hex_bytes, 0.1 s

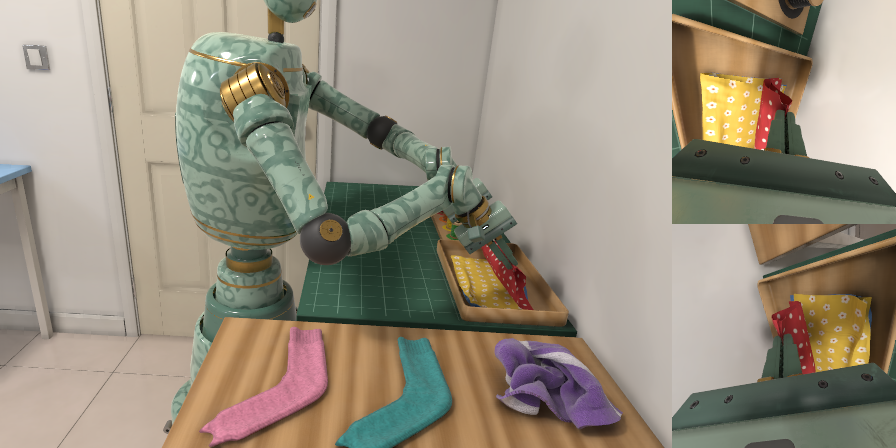R 379 419 912, 65 76 -3, -76 65 3, 2. L 386 423 1097, 64 76 -3, 76 -64 -3, 2. Base. Camera 521, 1 36 93, 100 -4 0

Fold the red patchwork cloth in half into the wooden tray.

7FC841803800800800FFF7F47B07F6800800800F75800800800
